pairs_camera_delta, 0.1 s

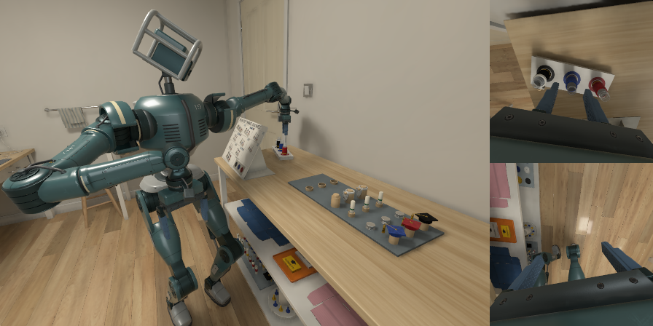R -166 176 632, 5 94 34, -73 27 -63, 110. L 272 -207 1494, 4 94 34, 7 34 -94, 47. Base. Camera 484, -5 -94 -34

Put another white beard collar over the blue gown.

R: position x=+0 y=+0 z=+0 | L: position x=+11 y=+10 z=-56 rotation rx=-0.1 ry=-1.2 rz=-0.5 | base forward=+0 left=+0 turn_left=+0.0
